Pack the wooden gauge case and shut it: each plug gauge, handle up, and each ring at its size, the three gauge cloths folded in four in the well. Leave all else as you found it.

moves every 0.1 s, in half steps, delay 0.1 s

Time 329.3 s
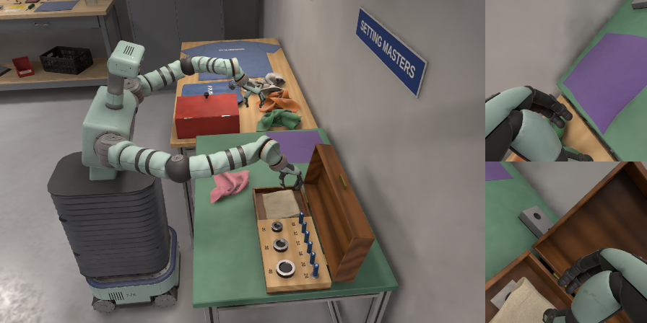C537 R532728513497600500599503511032t513517604i518562605m503562605e439690490 L501714637499600500400499499046t513490605i518431606m503432605e421684684

R492496539m500507500 L512512497
R492494547500500498500 L514516497
R492494555 L516520496500502498500
R489496562502500498500e514496524 L517520494
R490496564e512492526 L520522496
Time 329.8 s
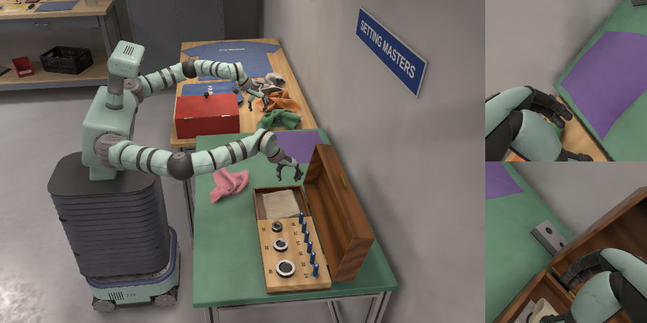C537 R531728525498600500599502511046t512510604i518568605m503569605e440689492 L505719636500600500400500500046t513490605i518431606m503432605e423687682

R491496561 L520522496
R491496561500500498500 L520522496
R490494564 L519522494500502500500
R490498564 L519522494
R491502559502500498500 L519522494
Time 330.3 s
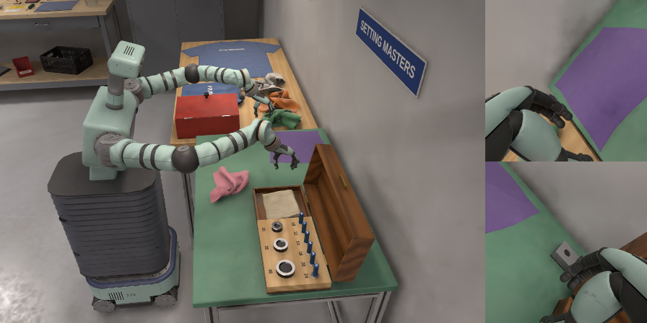C537 R529728544499600500599501511046t512510604i518568605m503569605e443687500 L512727634499600499400499501046t513490605i518431606m503432605e427692676

R491506559 L517522494
R493508559 L517520494500502498500
R493510559 L519520494
R493514559 L519522494
R494518557 L517524494
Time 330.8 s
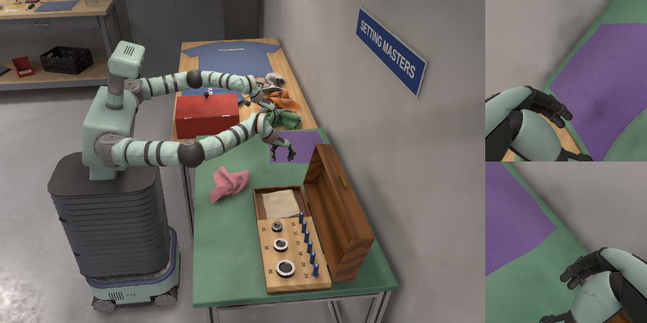C537 R528731561500600500599500511046t512510604i518568605m503569605e446689510 L518734632499600499400499502046t513490605i518431606m503432605e430696670

R494520555 L515524494
R494522555 L514522497
R496524554e506512554 L513522495502502498500
R495526550 L513524495
R494528546 L511524495500500500500
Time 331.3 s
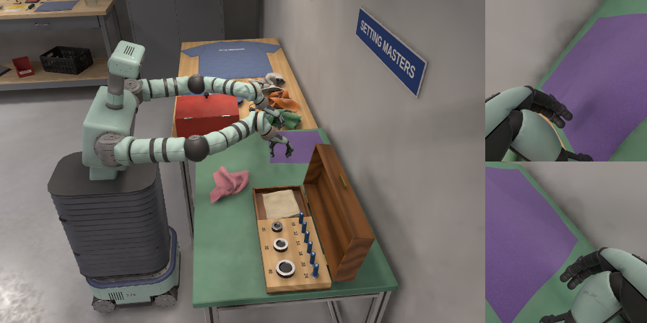C537 R527739576500600500599500511046t512510604i518568605m503569605e448692522 L524741631500600500400500503046t513490605i518431606m503432605e432700663

R494530538 L507524496
R494528528 L503522497
R496526517 L502518498
R495524507 L500512498
R497512503
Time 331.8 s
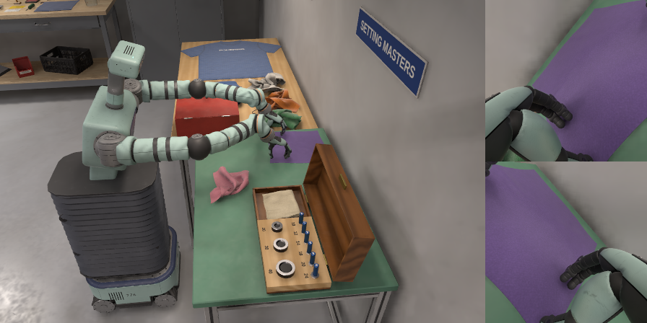C537 R527747583500600500599500511046t512510604i518568605m503569605e448697529 L526748630499600499400499503046t513490605i518431606m503432605e433703659

L494498499
R496498499
hold
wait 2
R497498497
Li499500500
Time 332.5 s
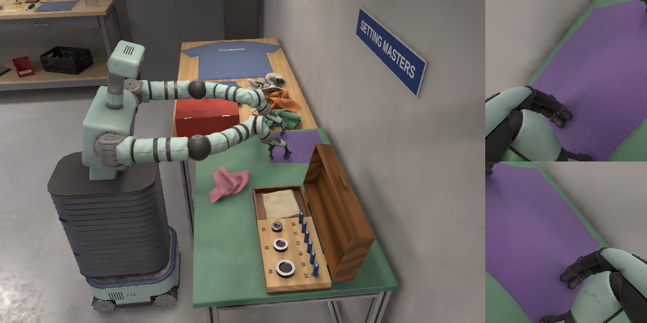C537 R527748583500600500599500511046t513510604i518569605m503569605e448697529 L526748630500600500400500503046t513490605i518431606m503432605e433703659

hold
Lm501499501
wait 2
Rt500500501m500499501 Lm500499500
R496500499 Li501500500
R493500497 L493500497
R489500496 L487500497
R481502496 L481500496
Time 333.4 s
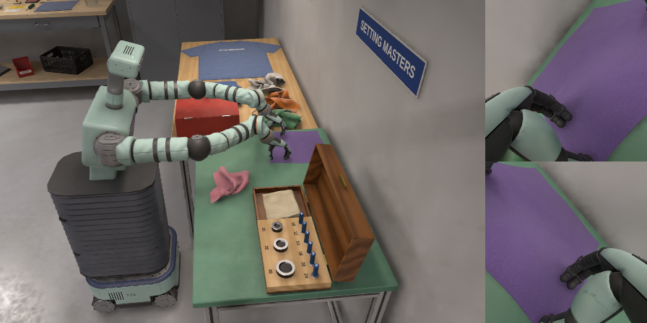C537 R526748583500600500599500511045t513511605i518569605m503568606e448697528 L525748630500600500400500503046t513490605i518431606m504431605e433703660

R474500496m501500500 L477500497
R472500494t500499499 L472500496
R470500495t500498499 L468500495
R466500495 L466498493m500501500
R466498495 L466498493
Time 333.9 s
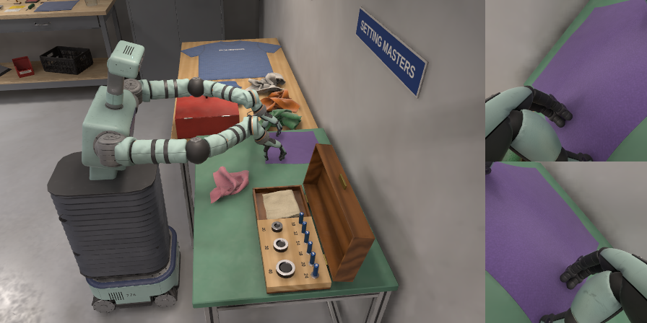C537 R520748581501600500599499511046t513510604i518569605m504569606e448695520 L519748629500600500400500503046t513490605i518431606m504430605e430704669

R466498493m499500500 L466500495m499501500
R466498493t500501500 L466500495
R466498495 L466500495t500501500
R468498495 L468500493
R468498495 L468500493
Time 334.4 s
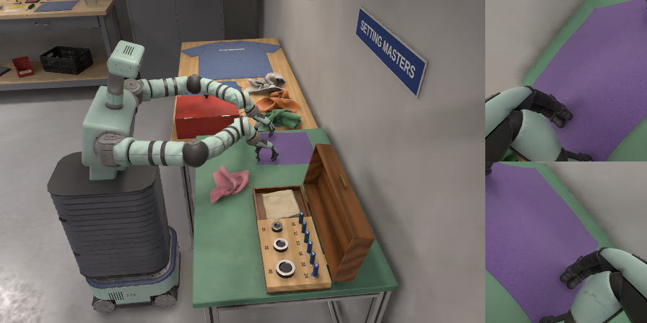C537 R511748580501600501599499511046t513510604i518569605m503569605e447693513 L510748628500600500400500503046t513490605i518431606m503431605e427704675

R468500495 L466500495i499500500
R468500493 L466500495
R468498493 L468500495
R470500495m500499499 L470500495m501501501
R472500496 L472500496
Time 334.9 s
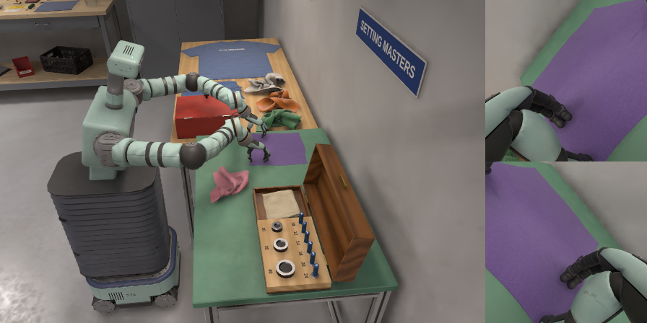C537 R503748578501600500599499511046t513510604i518569605m503569605e446691508 L502748626500600500400500503046t513490605i517431605m503431605e425703680

R476500495t500499501 L474500496
R481500496 L481502496i501500500m500501500
R487500499m500500501 L487502499
R494500499t500498500
hold
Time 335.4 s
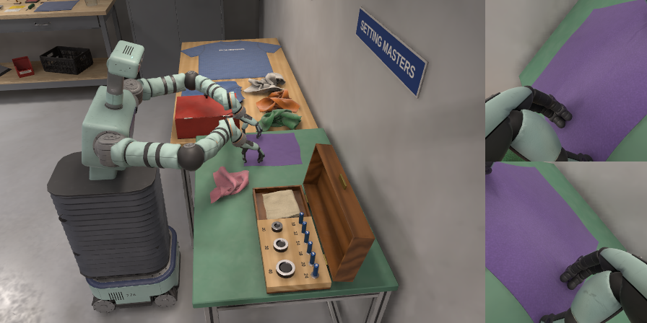C537 R498748578500600500599500511045t513511605i518569605m503568605e446691506 L497748625500600500400500503046t513490605i518431606m504432605e423703682

hold
R500492500t500498500 L498494498500498500500
R502484500m500501500 L500486498
R508478500500502498500 L506478501500496500500
R514476499t500501500 L513476501500494500500m500499500
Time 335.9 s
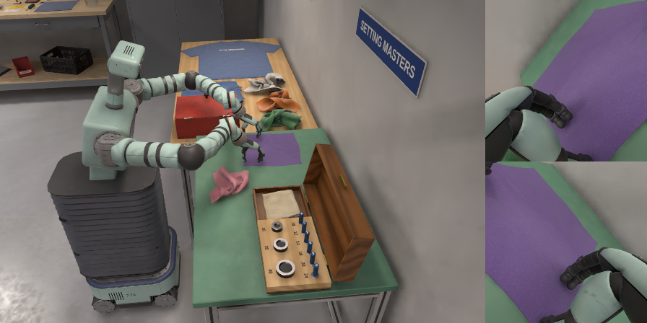C537 R499746578500600500599500510047t512509605i518569605m503569605e446690507 L498746625500600500400500501046t512490605i518431606m504432605e424702682

R522480499500502498500 L519482502
R531488499 L527486502500498498500
R537494500 L533490503500498498500
R539496499 L536494506502498500500
R541496499500502498500 L536496504502498500500
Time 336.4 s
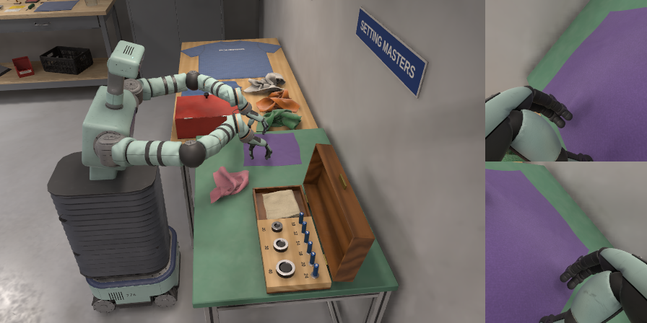C537 R508743578501600500600499509046t513510605i518569605m503569605e447690511 L506743626500600500400500498046t512490605i518431606m504431605e427701676

R538496497 L536498504500498498500
R536498498 L534500505500498498500
R533502499 L529504502500498498500
R525510501 L521508501
R518514500 L515512503502498498500
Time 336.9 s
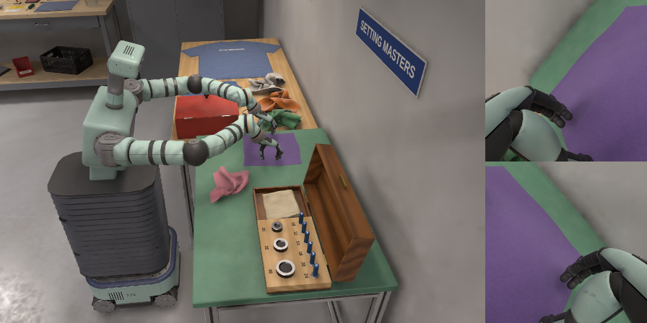C537 R519744577501600500600499508046t513510605i518569605m503569605e448693517 L516745627500600500400500497046t512490605i518431606m504431605e430702669

R508514500 L508514500
R502514500 L502512500
R500508498 L498506500
hold
L496498499
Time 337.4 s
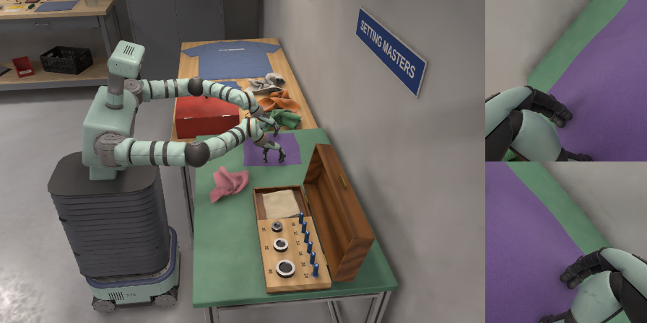C537 R520748577501600500600499508046t513510605i518569605m503569605e448696518 L517748628501600500400501496046t512490605i518431606m504431605e430704668

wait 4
R496502501 L498502500
Rt500500499 Lt500499500
R498504498
L498504500
R500504500500502500500 Lm500501500
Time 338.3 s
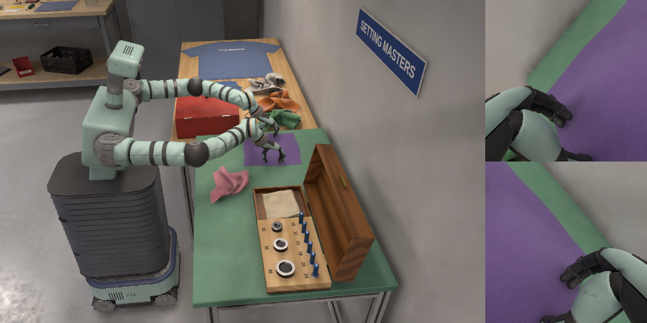C537 R520748577501600500600499508045t512510604i518569605m503569605e448696518 L517748628501600500400501496046t512490605i518431606m504431605e431704668

R498506500
Rt501499501 Lt501500500
L498506500
Rm500499500
hold
hold
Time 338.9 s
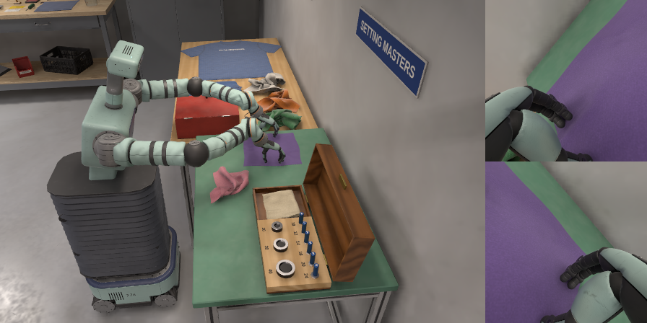C537 R520748578501600500600499508045t512511604i518569605m503569605e448696519 L517748628501600500400501496045t513490604i518431606m504431605e431704667

R500506498t501504500i500495500m500495500 L498504500t500495500i500505500m500505500
R500504498500500500500 L498504500500500502500
R500504500500500502500t501505500i500495500m500495500 Li500505500m500505500
Ri500495500m500495500 L500502500t500496500i500505500m500505500
Rt500504500i500495500 Lt500496500i500505500m500505500
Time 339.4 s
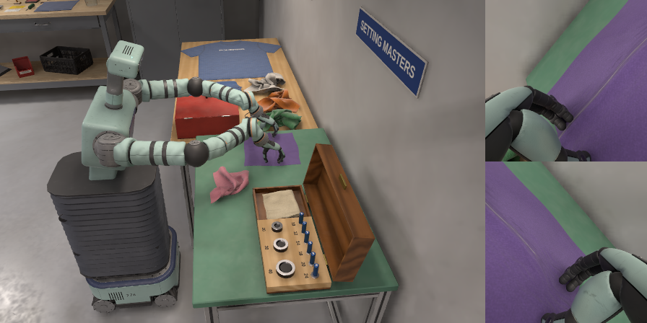C537 R520748578500600500600500508037t513514604i518564605m503563605e448696519 L517748628500600501400500496037t513485604i518436606m504437605e431704667

R498504498t500504500i500495500m500496500 Lt500496500i500506500m500505500
Rt500504500i500495500m500496500 L496504501t500496500i500506500m500505500
Rt500504500i500495500m500496500 Lt500496500i500506500m500505500
Rt500504500i500495500m500496500 L498504500t500496500i500506500m500505500
Rt500504500i500495500m500496500 Lt500496500i500506500m500505500
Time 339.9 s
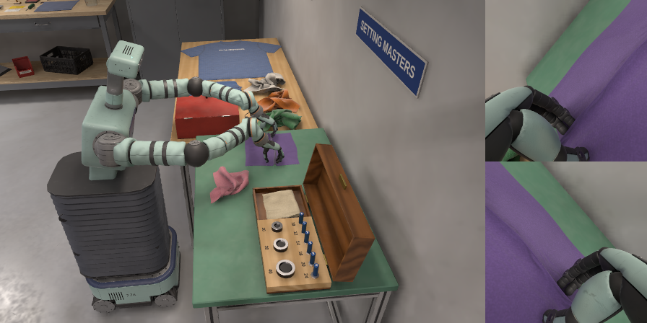C537 R520748578500600500600500508027t512518604i518557605m504557605e448696519 L517748628500600500400500496024t513481604i518444606m504444605e431704667

Rt500504500i500495500m500496500 Lt500496500i500506500m500505500
R500506498t500504500i500495500m500496500 Lt500495500i500506500m500505500
Rt500505500i500495500m500496500 Lt500495500i500506500m500505500
Ri500495500m500496500 Lt500495500i500506500m500505500
Rt500505500i500495500m500496500 Lt500495500i500506500m500505500
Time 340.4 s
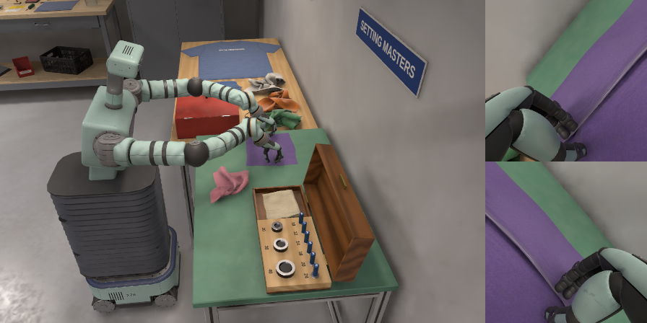C537 R520748578500600500600500508016t512522605i518550605m504551605e448696519 L517748628500600500400500496011t512475605i518452606m504452605e431704667

Rt500505500i500495500m500496500 Lt500495500i500506500m500505500
R498504498t501505500i500495500m500496500 Lt500494500i500507499m500505500
Rt501506500i500495500m500496500 Lt500494500i500507498m500505500
R500506498t501506500i500495499m500495500 Lt500494500m500506500
Rt500506500i500495499m500495500 Lt500497499i499502499m500502499
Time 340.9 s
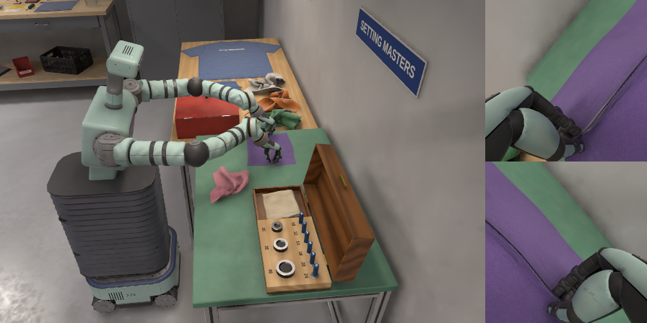C537 R520748578500600500600500508005t513528605i518544606m504546605e448696519 L517748627500600500400500496001t512471605i518459605m504458606e431704667

Rt500506500i500495499m500495500 Lt501492497i499505498m500502498
Rt500506500m500495500 Lt501487496i498508497m500503498
Rt500501500m500495500 Lt501486495i499509496m500504498
Rt501508498i499496499m500497499 Lt501486496
Rt501513496i499493497m500496498
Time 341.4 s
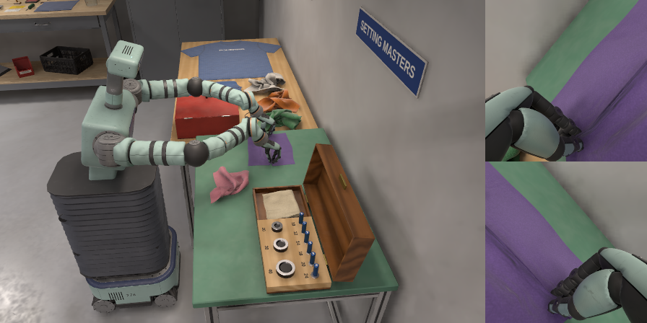C537 R520748578500600500600500508000t512529606i518541605m503541606e448696519 L517748627500600500400500496000t512470605i518459605m503460605e431704667

Rt501516495i499491496m500496497
hold
hold
Rt502515495 Li497509496
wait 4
R502498498 L500496502
R502490498 L500488502
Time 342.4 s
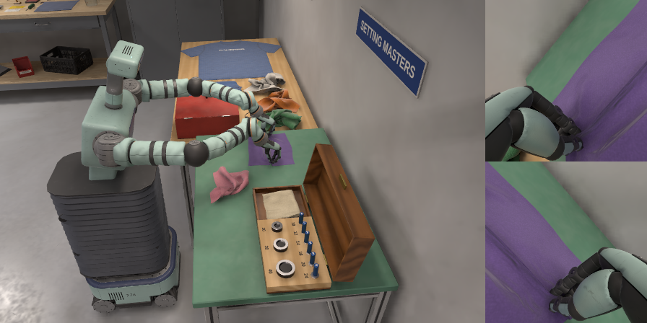C537 R520748578500600500600500508000t512531605i520541605m503541606e448696519 L517748627500600500400500496000t512469605i518459605m503460605e431704667

R500478498 L498474500
R495464497 L494464499
R494458499 L494458499
R496458499 L496458501
R498460498 L496460501
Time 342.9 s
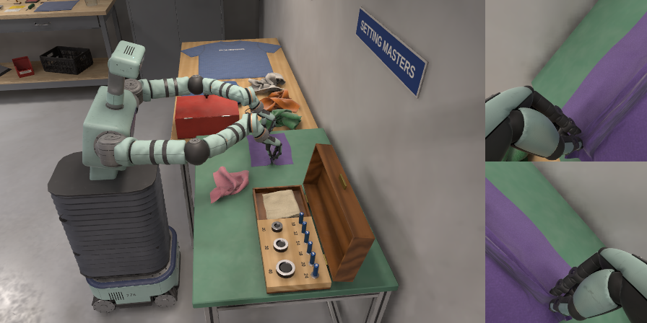C537 R520740578500600500600500508000t512531605i520541605m503541605e448692518 L517740627500600500400500496000t512469605i518459605m503460605e431700668

R498460498 L498460500
R498458498 L498460500
R498458498 L498456498
R496458499 L496456501
R496458499 L496458501
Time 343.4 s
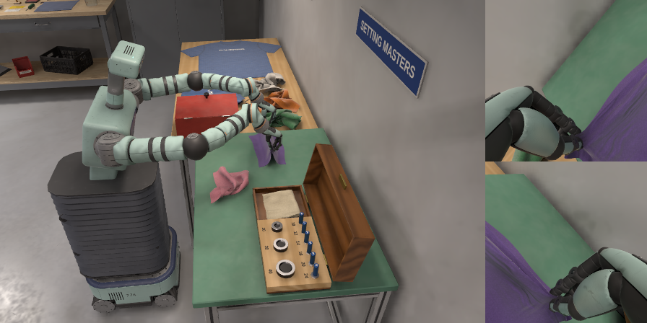C537 R520730577500600500600500508000t512531605i520541605m503541605e447687518 L517729627500600500400500496000t512469605i518459605m503460605e431694667

R498458500 L496460501
R498460500 L496460499
R496462501 L498462498
R498466498 L498466500
R498472498 L496472501
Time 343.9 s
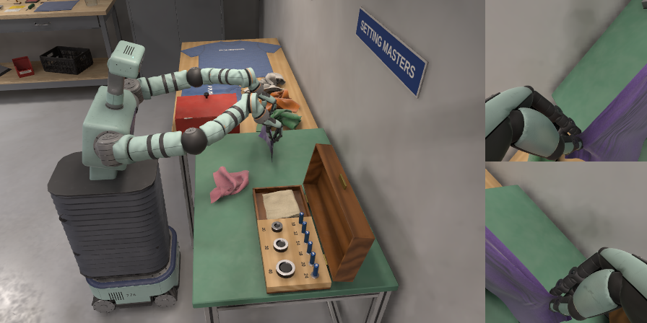C537 R520719578500600500600500508000t512531605i520541605m503541605e447682520 L517719628500600500400500496000t512469605i518459605m503460605e431689665

R496478499 L496478501
hold
hold
R498498498
hold
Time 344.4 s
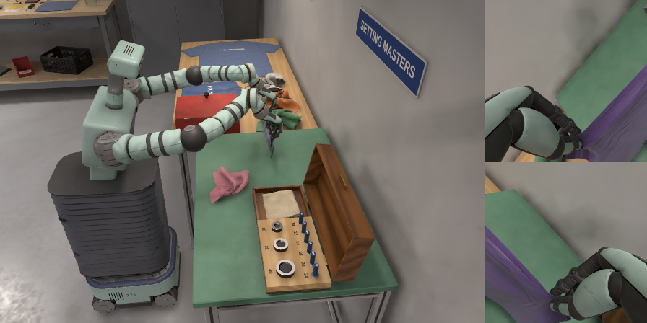C537 R520716577500600500600500508000t512531605i520541605m503541605e447681520 L517715628500600500400500496000t512469605i518459605m503460605e431688664

L496496499
hold
hold
hold
hold
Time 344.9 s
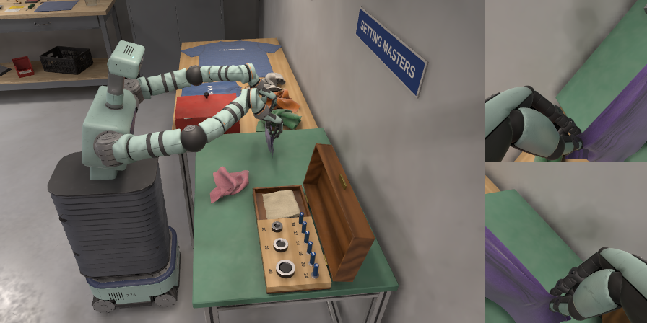C537 R520716577500600500600500508000t512531605i520541605m503541605e446681520 L517715628500600500400500496000t512469605i518459605m503460605e431688664

hold
hold
hold
hold
hold
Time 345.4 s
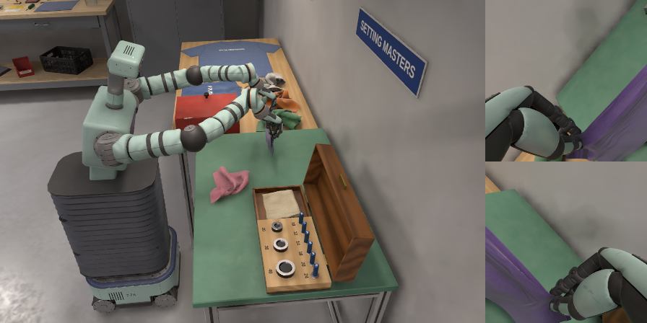C537 R520716577500600500600500508000t512531605i520541605m503541605e446681520 L517715628500600500400500496000t512469605i518459605m503460605e431688664

hold
R492502500500500498500 L492502500500500498500
R485508499 L485508499
R479512499499500496500e499502486 L480512501499500496500
R475516498501500494500e497500478 L475518499499500496500
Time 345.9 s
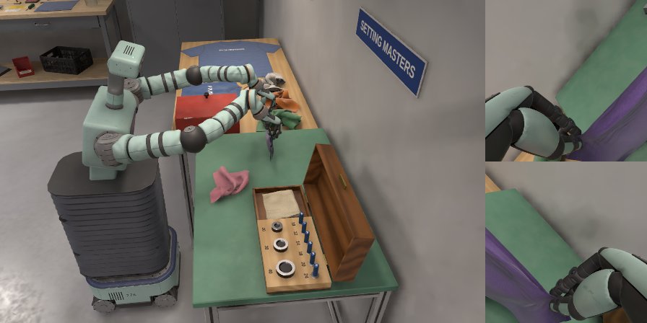C537 R519717577501600500600499508000t512531605i520541605m503541605e446681517 L516717627501600500400501496000t512469605i518459605m503460605e430690668

R471518498501500494500 L471520498499500496500
R469522497501500496500 L469522499499500494500e488510529
R469522497501500496500 L469522499501500494500
R469522499501500494500 L469522499501500494500
R469524499500500492500 L469522499498500492500
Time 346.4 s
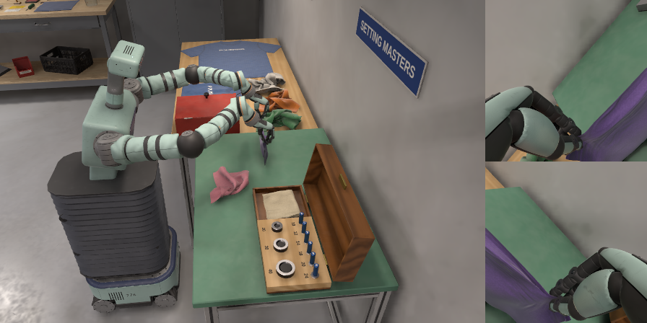C537 R511724577508600500599492507000t512531605i520541605m503541605e445682510 L508724627507600500400507496000t512469605i518459605m503460605e426693677

R469522499500500492500 L467522499500500492500
R469520497500500492500 L467520497500500492500
R469520497500500492500 L469522499500502492500
R469522497500500492500 L469522499500502492500
R469522497500500492500 L467522497500500492500
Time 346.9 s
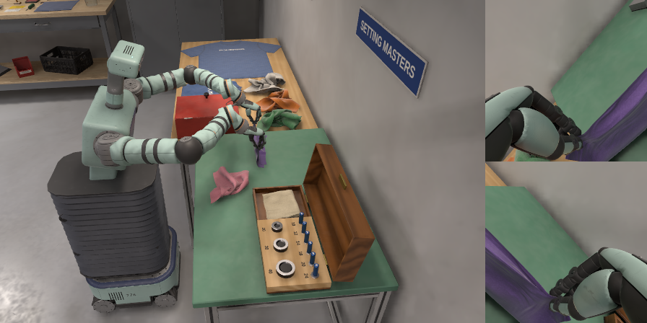C537 R503731577516599501598484507000t512531605i520541605m503541605e444684504 L500731627516599500401516496000t512469605i518459605m503460605e422697685

R467522499500500492500 L467520499500500492500
R467522497500500492500 L469520499500500492500
R469520497500500492500 L469522499500500492500
R469520499500500492500 L469522497500500492500
R467522497500500492500 L467522497500500492500
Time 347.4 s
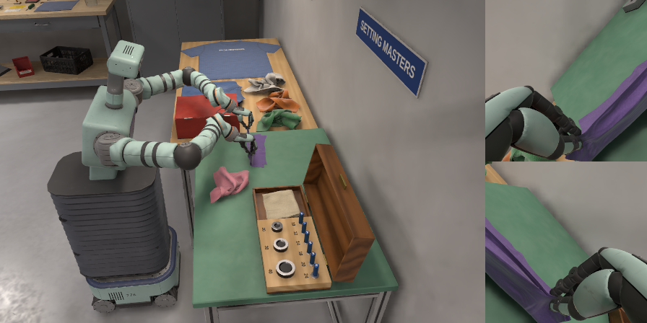C537 R495737576525597501597475507000t512531605i520541605m503541605e444688501 L492737626525597500403525496000t512469605i518459605m503460605e418702690

R467522497500500492500 L467520499500500492500
R467520497500500492500 L467520499500500492500
R467520499502500491500 L467520499502500491500
R469518499502500491500 L469518499502500491500
R471516498500500492500e502512502 L473514498500500492500
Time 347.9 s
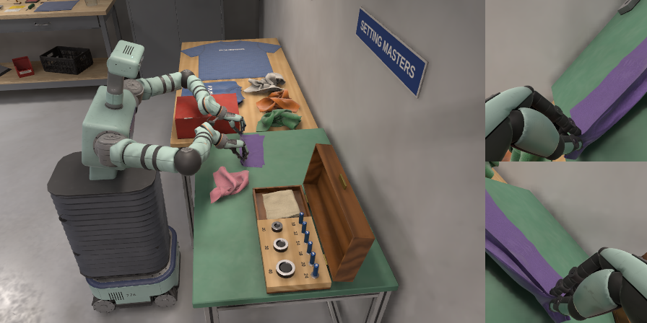C537 R487744576533594502594467507000t512531605i520541605m503541605e444693500 L484743626533594501406533497000t512469605i518459605m503460605e415707693

R477510497499500494500 L477510497499500494500e495508505
R483506498499500496500 L482506500501500496500
R489502498 L490502500502500498500
hold
L498498498
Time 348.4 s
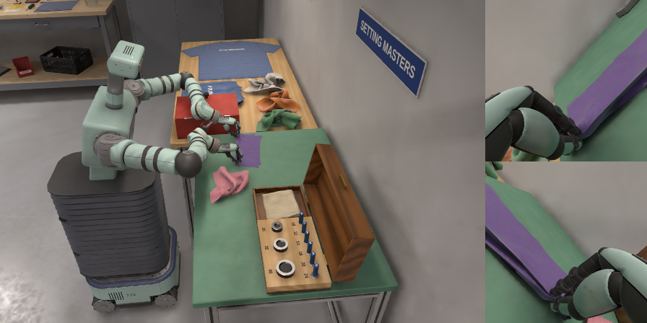C537 R483746575537593502593463507000t512531605i520541605m503541605e444694500 L479746625537593501407537497000t512469605i518459605m503460605e414709694

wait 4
R500498500
hold
hold
R498496498
hold
Rt501511496i498494498m501498499 Lt501490496i499507497m501501499
Rt501498499i499508501m500511501 Lt501502499i500493501m500489501
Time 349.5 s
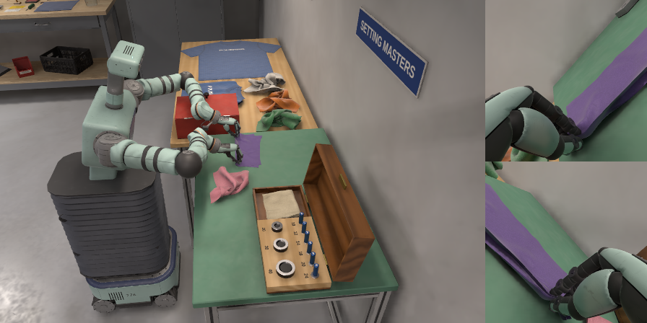C537 R483746575537593502593463507000t512531605i520541605m503541605e444694500 L479746625537593501407537497000t512469605i518459605m503460605e414709694

Rt501482500i499523502m500525502 Lt501516500i500479501m500475502
Rt501476500i499525501m500526500 Lt501521500i500476501m500473501
Ri499523499m501518499 Lt500519500i500482499m500481499
Rt500483499m501510498 Lt500513500i500488499
Rt500484499 Lt499510499
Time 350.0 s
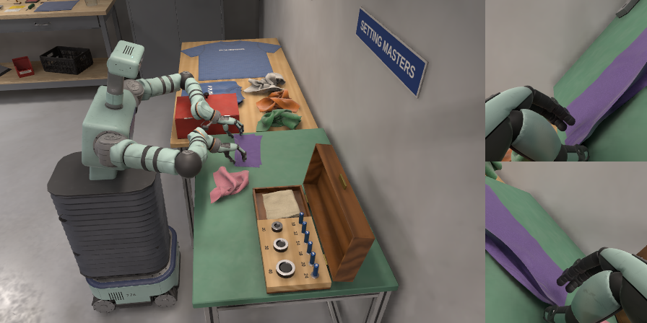C537 R483746575537593502592463507037t513517604i518567606m503567606e444693500 L479746625537593501407537497036t513484604i518436606m503433606e414708694

Rt499484499 Lt499510500m500499500
Rt499484500 Lt499511500
Rt499484500
Rt499485500 Lt499511500
Rt499485500
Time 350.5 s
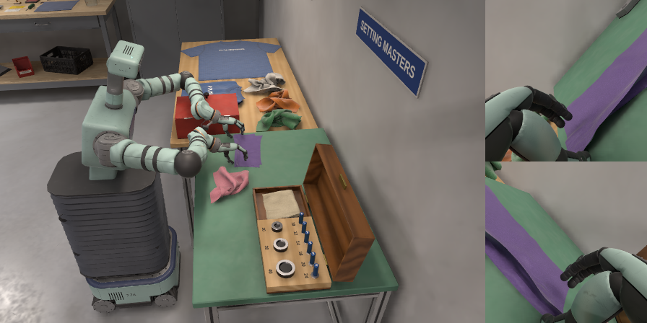C537 R483745575537593502593463507047t513511604i518570605m504571605e444693500 L479746625537593501407537496043t513487604i518431605m503431605e414708694

Rt499485499 Lt500511500
Rt499484499 Lt500511500
R496500499500498500500 L498498498
R498488498499494504500 L498492498500500502500t499511501
R500474500497490507500 L498484500499500504500
R500462502498488509500t500498500 L500474500499500506500
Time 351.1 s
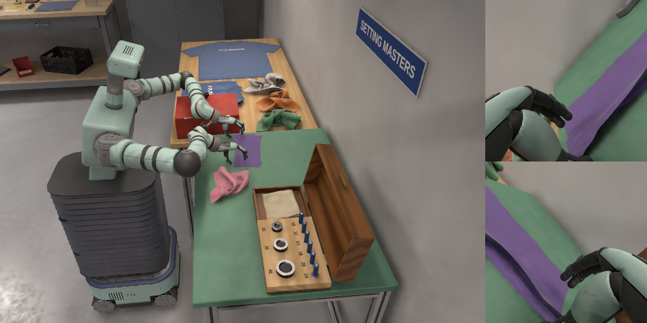C537 R483744575534594503593466510060t512498603i518570605m504571605e443691499 L479745626536593501407536496052t512496604i518431605m503431605e414707694

R501458504499482513500t501509501 L498464502500500508500t500497500
R503462505497476513500t501511501 L499462504500502510500t501492500
R506466509494474512500t500509501 L502462508501502512500t501492500
R508470508496474511500 L503462512501502514500
R508472508497474513500 L503462512500504516500t500497500
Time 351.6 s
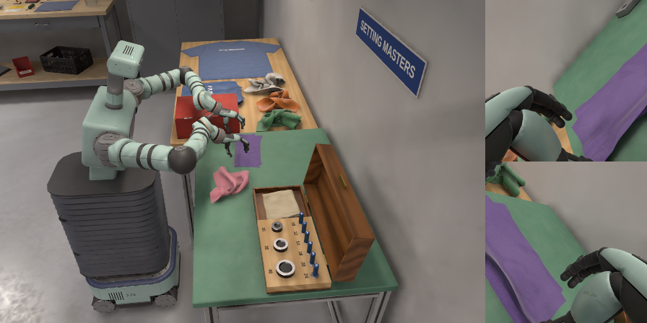C537 R484735577523597505593477530052t513506604i518570605m504571605e440684494 L480736627526596501404526497048t513492605i518431605m503431605e414699695

R508472508495472513500 L503462514500506516500
R507472511496474511500t500501500 L503464514499506515500
R506474509498476509500e499488504 L503468512499504515500
R506478507498480509500 L503472512501502512500
R503484503497486507500 L500478508502502508500
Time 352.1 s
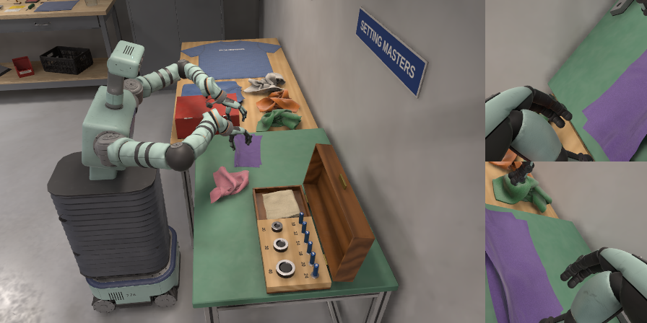C537 R486728580511599505584488552050t512508605i518570605m504571605e439680494 L481727631512599499401512502046t513490605i518431605m503431605e413692695

R500490502499490504500 L499484504501502504500
hold
R498496500
hold
hold
L504502499500502502500t500495500i500506500m500506500
